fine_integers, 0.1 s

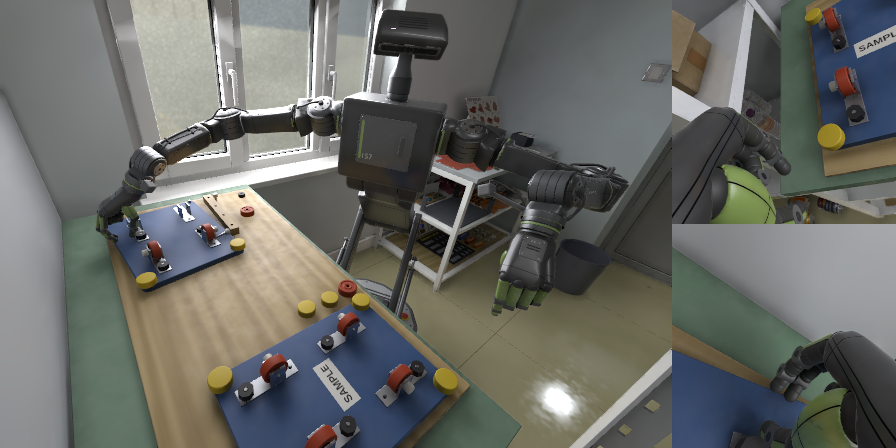R 518 -607 48, 1 0 -100, 82 -57 1, 25, tips 17 29 124, 24 69 125, 6 69 125, -10 40 66, -22 39 59. L 477 333 176, 0 0 -100, -99 17 0, 14, tips 15 -26 124, 15 -67 125, 6 -43 74, -9 -40 66, -21 -39 59. Base. Camera 972 176 565, -81 -28 -52, -37 93 8
51839,-60723,4777,27821,14505,101,2496,1687,2913,12392,2400,6915,12545,649,6901,12509,-1003,4012,6576,-2157,3921,5938,47746,33254,17605,-20233,24023,70,1398,1463,-2647,12409,1488,-6744,12515,644,-4345,7434,-948,-4022,6554,-2112,-3913,5916,0,0,0

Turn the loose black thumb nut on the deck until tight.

49351,-60377,4567,27816,14527,77,2878,1424,2484,12446,2410,6954,12553,649,6896,12513,-1008,4003,6575,-2089,3890,5966,47692,33232,17645,-20234,24021,59,1424,1395,-2623,12401,1445,-6765,12489,636,-4348,7447,-950,-4023,6561,-2136,-3914,6006,-7,-1,-3
